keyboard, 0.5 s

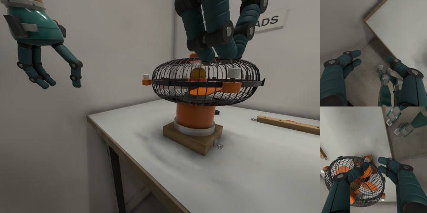R 74 -32 133, 13 99 8, -85 15 -50, 20, tips 0 -20 145, 12 18 147, -12 17 146. L -266 15 295, -3 96 27, 100 2 1, 58, tips 0 38 146, 12 -37 147, -12 -37 146. Base. Head 15 16. Camera 164, 0 27 96, 100 0 0

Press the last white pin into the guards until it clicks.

R> f15 s1
